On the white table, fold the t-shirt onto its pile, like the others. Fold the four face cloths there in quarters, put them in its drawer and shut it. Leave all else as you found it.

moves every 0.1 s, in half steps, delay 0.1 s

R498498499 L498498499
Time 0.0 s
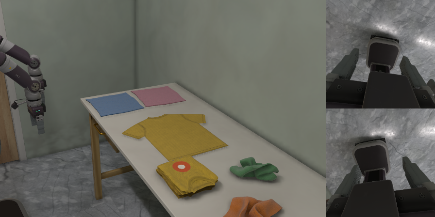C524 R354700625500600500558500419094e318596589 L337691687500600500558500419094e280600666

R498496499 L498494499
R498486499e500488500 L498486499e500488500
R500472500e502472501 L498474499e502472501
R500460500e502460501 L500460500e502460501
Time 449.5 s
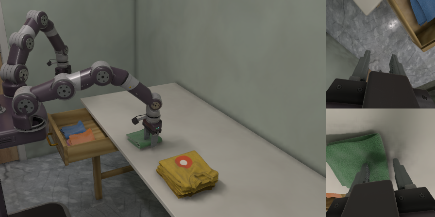C524 R492709614492599512555515418054e442613592 L356691748500600500463500407044e340581705

R499508497
R499508497
R498508499
R498506499
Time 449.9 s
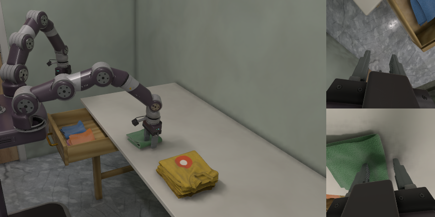C524 R492710614492599513555515418054e442614592 L356691748500600500463500407044e340581705

R498506499500500500495
R496504503502500501500
R494504506503500502495
R493504505503500504500
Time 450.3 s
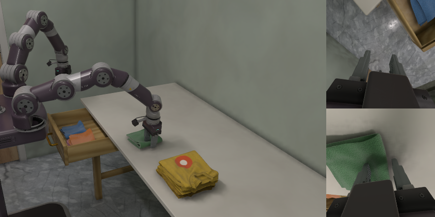C524 R492710615491599514555517418045e442615592 L356691748500600500463500407044e340581705

R494504503503500504495
R494504503503500502500
R494504503505500503495
R494504503505500503500
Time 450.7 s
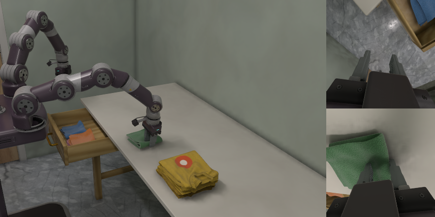C524 R491710616489598517555521419035e442615591 L356691748500600500463500407044e340581705

R494504503505500503494
R494504503
R495504502503500504494
R492504502
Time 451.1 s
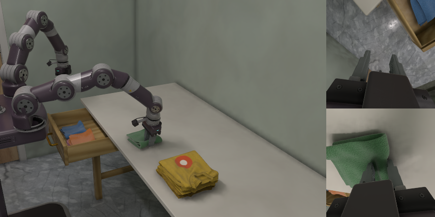C524 R491710616487597520554524419028e443615591 L356691748500600500463500407044e340581705

R491506504502500501492
R492504507502500501500
R493504505502500501490
R494504503
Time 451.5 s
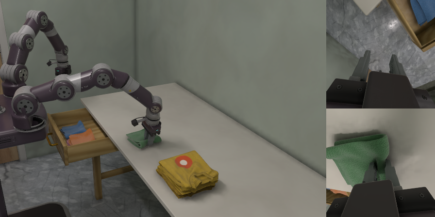C524 R490710617486597522554526420017e443615591 L356691748500600500463500407044e340581705

R495506502499500502493
R496506503
R497506501500498500493
hold
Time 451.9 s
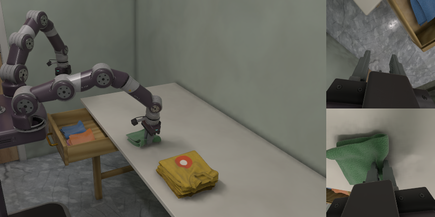C524 R489710618486597522553526420012e443615591 L356691748500600500463500407044e340581705

R498508499498500499494
R498508499498500499494
R498508499500500500495
hold
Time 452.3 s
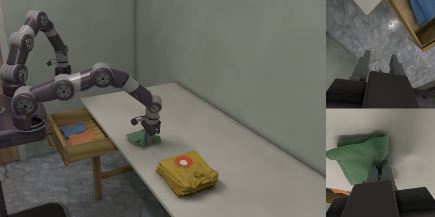C524 R489710618486597521554525420011e442615591 L356691748500600500463500407044e340581705

hold
hold
R494490499499500497500
R488472500500500496500
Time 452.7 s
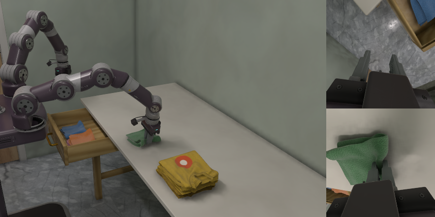C524 R489709618487597522554525420011e442613591 L356691748500600500463500407044e340581705

R485460503500502496500
R482452504503502495500
R479448504503502495500
R479446504503502495500
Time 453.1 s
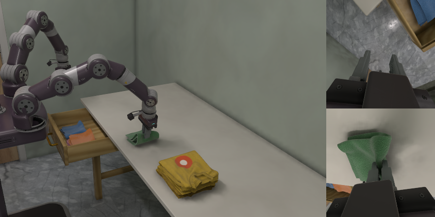C524 R486701619491597523554524419010e439605591 L356691748500600500463500407044e340581705

R476446507
R470446509
R466446511501502503500
R461446513
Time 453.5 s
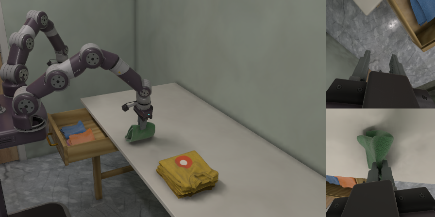C524 R481690621493597524553524419010e432594591 L356691748500600500463500407044e340581705

R455452516
R449456517503500504500
R443460521
R439466523503502504500
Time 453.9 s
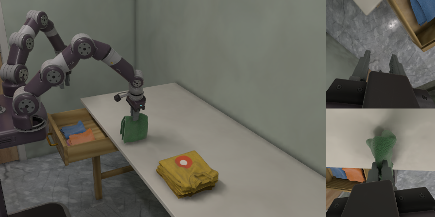C524 R471681624492597525552525418010e424585591 L356691748500600500463500407044e340581705

R434474525503502504500
R431480526502500505500
R430484527502500505500
R428488531
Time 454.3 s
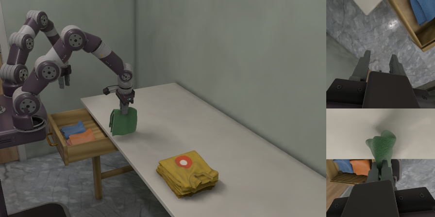C524 R457676630491596525551527418010e415577593 L356691748500600500463500407044e340581705

R427492533504500505500
R426496534503502506500
R428498535503502506500
R429500536506500506500
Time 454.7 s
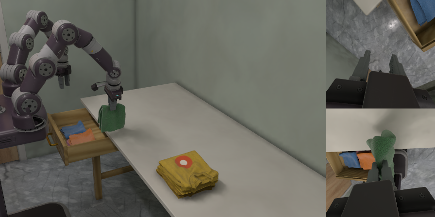C524 R440675638488596527549529418010e405571596 L356691748500600500463500407044e340581705

R430502539506500506500
R430504539503500506500
R429504541503500506500
R433506543506500506500
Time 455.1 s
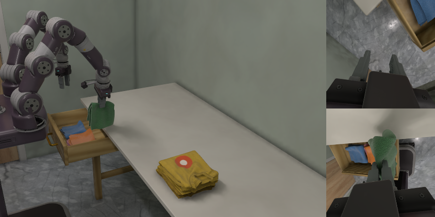C524 R426676647485595529548533419010e399570599 L356691748500600500463500407044e340581705

R432508545506500506500
R434510545506500506500
R435510546506500506500
R435512546506500506500
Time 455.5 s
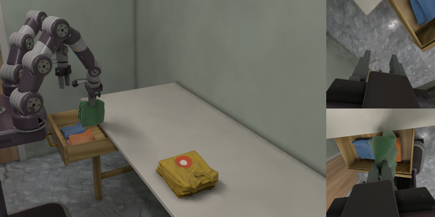C524 R414678655483593531547536419010e396570603 L356691748500600500463500407044e340581705

R437512547507500504500
R440512547507500504500
R442514548507500504500
R443516549507500504500
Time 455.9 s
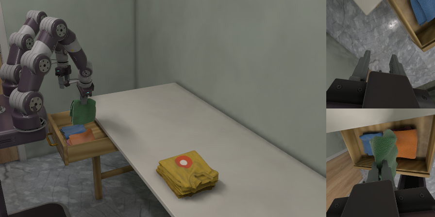C524 R399681667481592535546540421010e390573611 L356691748500600500463500407044e341581705

R446518548507500504500
R448518549509500505500
R454518550507500504500
R458520547507500504500
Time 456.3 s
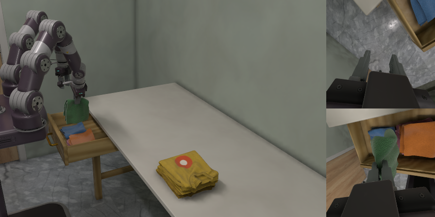C524 R390685676479590538545543422010e387576617 L356691748500600500463500407044e341581705

R460522547507500504500
R463524546507500504500
R468524546507500504500
R470524545507500504500e494530540 Le499504502
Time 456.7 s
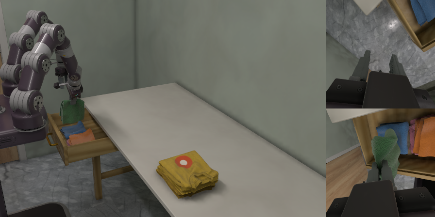C524 R381691687477588541544547423010e384583626 L356691748500600500463500407044e341581705

R473526544507500504500
R476526544507500504500
R478524540508500502500
R481522538508500502500
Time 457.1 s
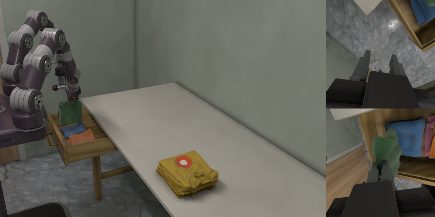C524 R376697696475586544543551425010e382590633 L356691748500600500463500407044e340581705

R482522536507500504500
R484520532
R489512519
R496502507504500500500
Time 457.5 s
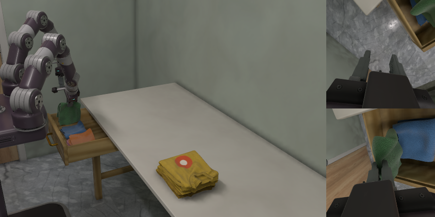C524 R373702702473585546542553426010e381595637 L356691748500600500463500407044e340581705

hold
hold
hold
hold
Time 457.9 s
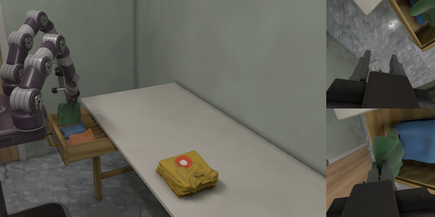C524 R373702703473584547542554427010e381596637 L356691748500600500463500407044e340581705

hold
hold
hold
hold
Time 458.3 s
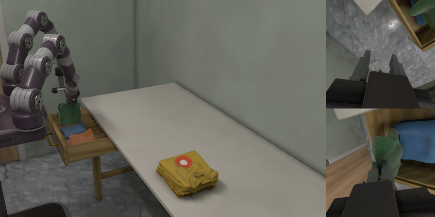C524 R373702703473584547542554427010e381596637 L356691748500600500463500407044e340581705

hold
hold
hold
hold
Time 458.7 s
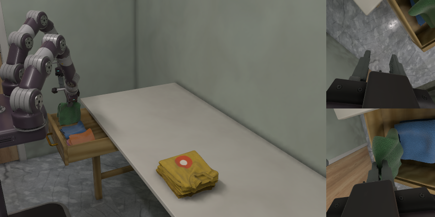C524 R373702703473584547542554427010e381596638 L356691748500600500463500407044e340581705

hold
hold
R495494504
R493492512502500501500
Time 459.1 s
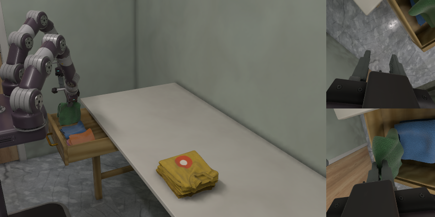C524 R373702703473584547542554427010e381596638 L356691748500600500463500407044e340581705

R491490516
R490492517
R489496517502500501500
R489500519503500502500
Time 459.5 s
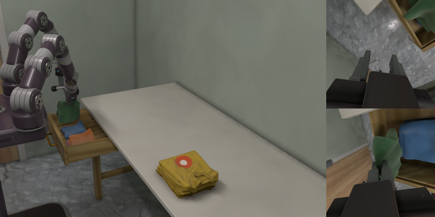C524 R371701707473584547542554427010e379596639 L356691748500600500463500407044e340581705

R488508518
R490514515503500502500
R492520510
R499522502
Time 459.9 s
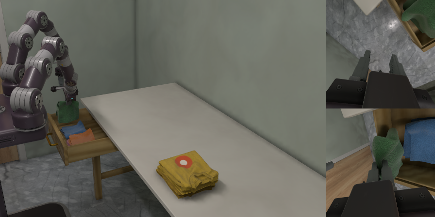C524 R369704711472583548541556428010e379601641 L356691748500600500463500407044e340581705

R505522491
R510522483503500502500
R510520478
R510516478
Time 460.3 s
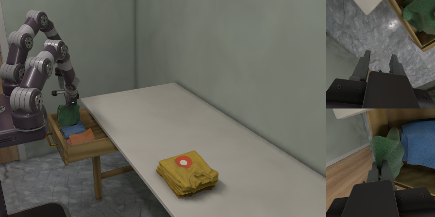C524 R370709709471582549541557429010e380603642 L356691748500600500463500407044e340581705

R513512477502500501500
R513512477
R510512478502500501500
R510510478
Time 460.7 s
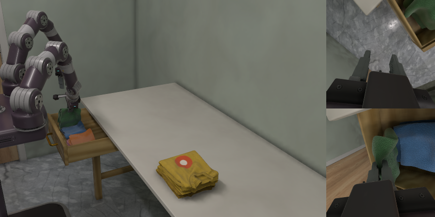C524 R373712704471582550541558429010e382605641 L356691748500600500463500407044e340581705

R509510480502500501500
R509510480502500501500
R508508482
R508506486
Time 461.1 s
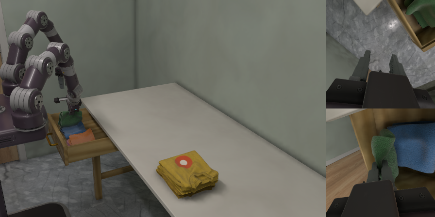C524 R375714701471581551540559430010e384606640 L356691748500600500463500407044e340581705

R505504491
hold
R499498497
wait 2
R502504492
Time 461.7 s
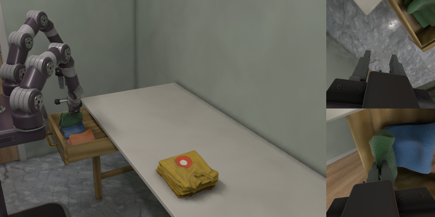C524 R375715699471581551540558430010e385606640 L356691748500600500463500407044e340581705

R506510485498500499500
R510514483497500498500
R509518480495500497500
R510520478494500494500
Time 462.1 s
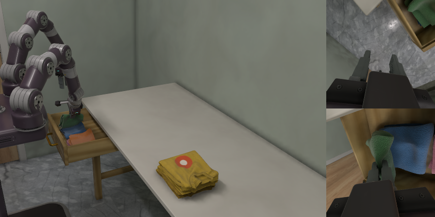C524 R377718696472583548541556428010e386608640 L356691748500600500463500407044e340581705

R510522478492500493500
R512524479490500494500
R512524479490500494500
R509526480488500493500
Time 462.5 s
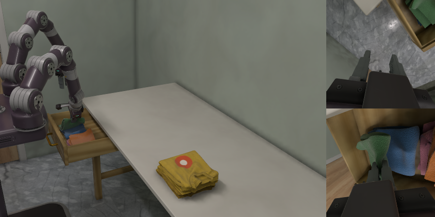C524 R379724692475587543543550425010e387610641 L356691748500600500463500407044e340581705

R508526482487500490500
R508526482487500490500
R507524483486500492500
R505522487486500492500
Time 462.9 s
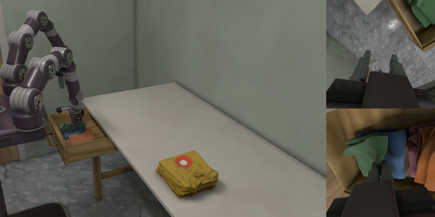C524 R381729689479591535546541421010e386612642 L356691748500600500463500407044e340581705

R504518489489500491500
R502510492494500494500
R501502494497500498500
hold
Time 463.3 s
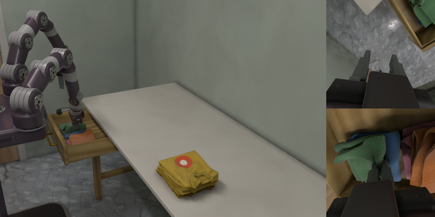C524 R382732688483594529547534419010e385614645 L356691748500600500463500407044e340581705

hold
hold
R498496495500500500510
R499494493500500500511
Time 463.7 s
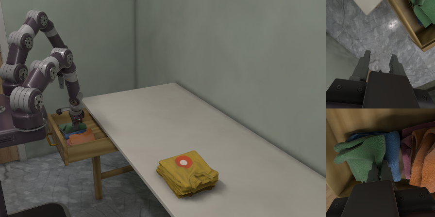C524 R382732688483594529547533418020e386613645 L356691748500600500463500407044e340581705

R501494494
R501494494500500500511
R501494494
R502494492500500500510
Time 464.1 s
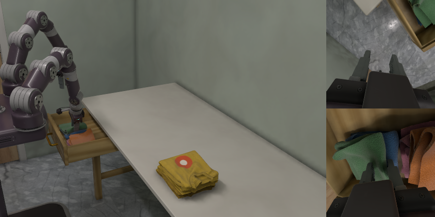C524 R383731687483594529547533418032e386612644 L356691748500600500463500407044e340581705

R502494492
R502492492
R502484492
R503476490
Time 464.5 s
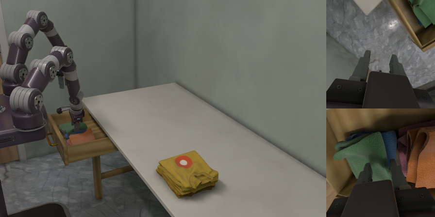C524 R383729686483594528547533418042e386610643 L356691748500600500463500407044e340581705

R504466489
R505462487
R504458489
R504458489
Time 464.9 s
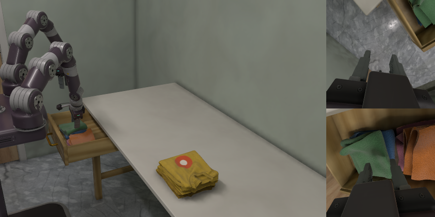C524 R384723684483594529547533418042e387605641 L356691748500600500463500407044e340581705

R503458490
R502458492
R500464491
R501470494
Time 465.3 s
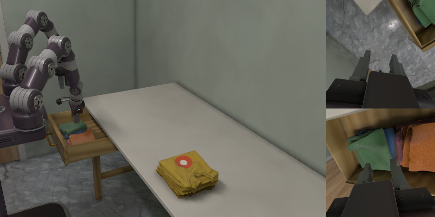C524 R385714683483594529547533418042e387598638 L356691748500600500463500407044e340581705

R500482496
hold
hold
hold
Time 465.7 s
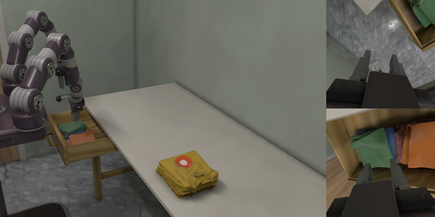C524 R385711682483594528547533418042e386594636 L356691748500600500463500407044e340581705

R508482486499500497504
R518466476496500495508
R524456470495500497500
R527456464495500497505
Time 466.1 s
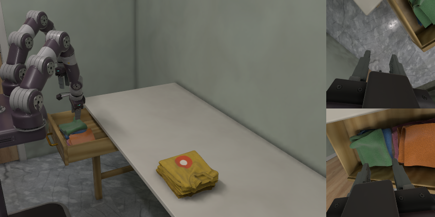C524 R388706679485595527548531418050e387591634 L356691748500600500463500407044e340581705

R531454460493500496500
R533454457493500496505
R537458450493502496500
R542460445491502495505
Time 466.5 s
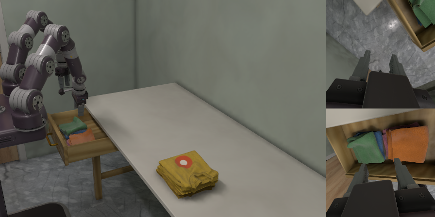C524 R394697672487596523548527417060e389582626 L356691748500600500463500407044e340581705

R545464440491500495500
R548470438491500495506
R550474434491500495500
R553478429491500495506
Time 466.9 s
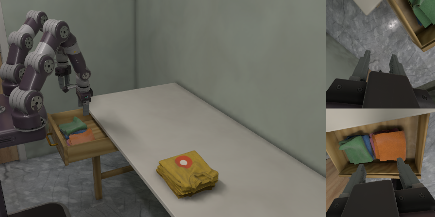C524 R404690660490598518549521415071e391576617 L356691748500600500463500407044e340581705

R554482427491500495500
R552486426491500495503
R551488428491500495500
R550490430491500495500
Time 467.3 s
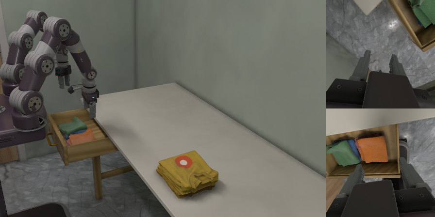C524 R416686643493599513550515414080e396571606 L356691748500600500463500407044e340581705

R550492430490500494500
R548492430490500494500
R546494434491500495500
R542494436491500495500
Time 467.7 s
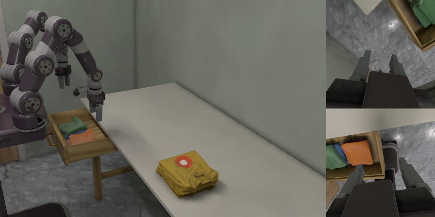C524 R426684630496600507550508414080e400569600 L356691748500600500463500407044e340581705

R540496440491500495500
R537496445491502495500
R533496452493502496500
R528496458493500496500
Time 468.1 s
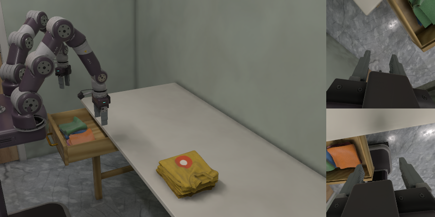C524 R433684620498600503550503413080e402569596 L356691748500600500463500407044e340581705

R517498473
hold
R500500496
hold
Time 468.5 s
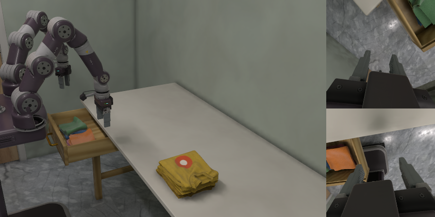C524 R436684616499600500550501413080e403569594 L356691748500600500463500407044e340581705

hold
B493500500
B481499500
B467497499
B455497499
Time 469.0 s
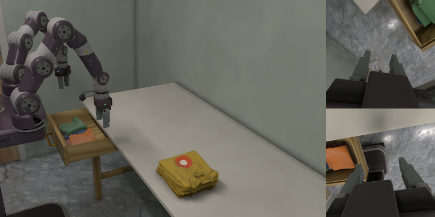C524 R435684614499600500550500413080e400569593 L354692747499600500463499407044e337581703

L495494493501500498500 B446496499
B440496498
B437496498
B438496499
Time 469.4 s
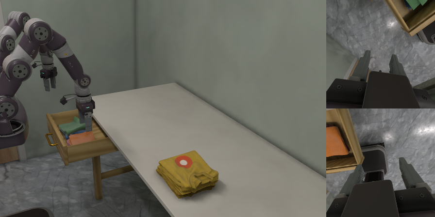C524 R412684599500600500550500413080e376569577 L332691732500600500462500407044e314581688

B442496499
B450496499
B460497499
B472498499
